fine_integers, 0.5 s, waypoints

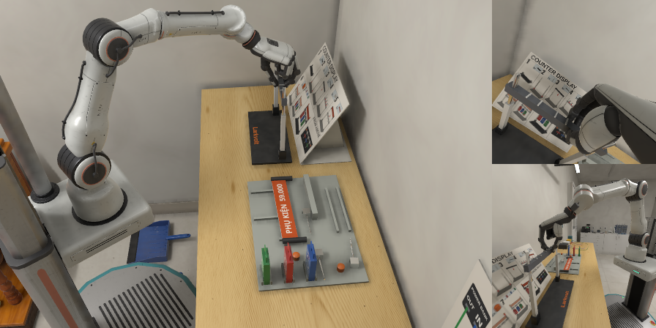R 772 -20 282, 10 -5 -99, 83 -54 11, 12, tips 22 49 176, 33 83 178, 9 82 178, -14 61 80, -31 59 72. Base. Camera -112 -1056 1168, 42 60 -68, 80 -60 -3
77242,-2014,28224,26776,14525,977,1206,2159,4913,17597,3346,8264,17770,886,8236,17772,-1414,6085,7952,-3127,5949,7192,0,0,0

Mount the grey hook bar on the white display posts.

77210,-1982,23714,26830,14355,982,1,2444,7695,16526,3118,7045,17323,795,6958,17180,-1465,6054,7924,-3069,5948,7178,-19,15,0
